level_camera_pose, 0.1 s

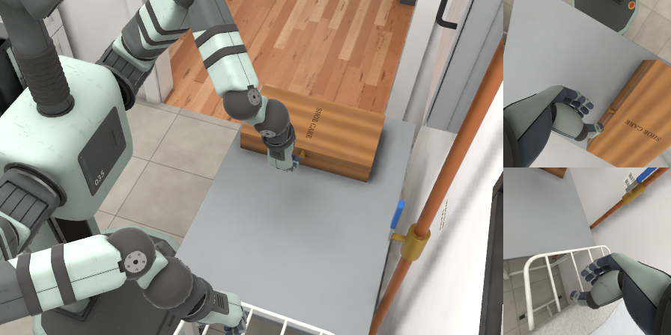R -56 875 360, -20 98 -3, 97 21 15, 30, tips 13 18 105, 17 61 106, 3 61 105, -11 61 102. L 92 904 776, 46 54 71, 19 -84 51, 28, tips 13 -19 105, 18 -59 105, 3 -59 105, -10 -60 102. Base. Camera 1049, 1 78 62, 100 -1 0
R486719340480598497597521515030t500500500i500500500m500500500r500500500 L523726444546554571519416551028t500500500i500500500m500500500r500500500 B500500500

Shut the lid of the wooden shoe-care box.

R486719340480598497597521515031i500501499 L522723443545558568520419556028
